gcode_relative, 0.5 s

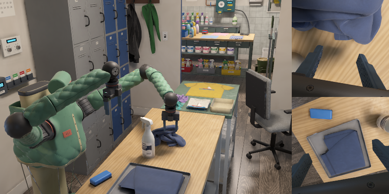R 629 -174 1253, 0 0 -100, 0 100 0, 110. L 780 230 976, -1 0 -100, 94 35 0, 62. Base. Camera 1472 -1411 1861, -44 83 -35, 89 46 -3

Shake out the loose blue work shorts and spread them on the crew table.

T1 G91 G1 X-0.7 Y0.1 Z0.3 A0.1 B-0.1 C0.0 S110.0
T2 G91 G1 X2.6 Y-7.4 Z-21.5 A0.1 B-0.4 C-0.4 S61.9
